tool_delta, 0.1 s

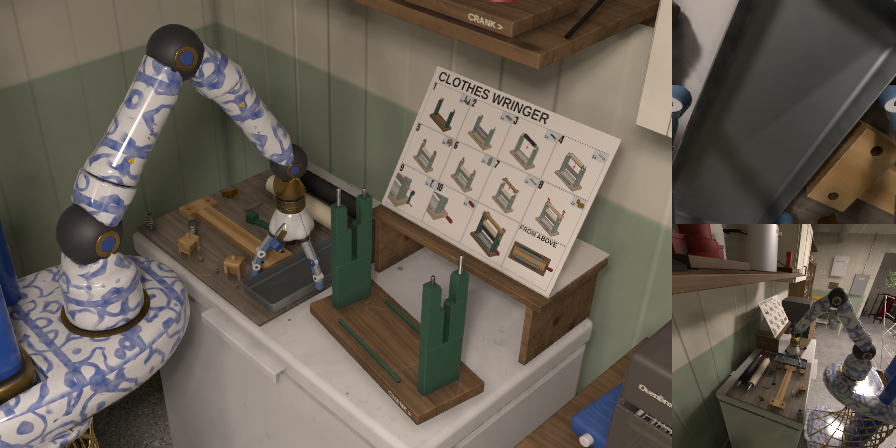R -100 1087 1448, 0 100 0, -67 0 74, 142, tips 0 -82 147, 71 41 147, -71 41 147. Base. Camera 1121, -1 56 83, 100 1 0

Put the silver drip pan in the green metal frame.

R500500500500500500493t500508500i492496500m507496500
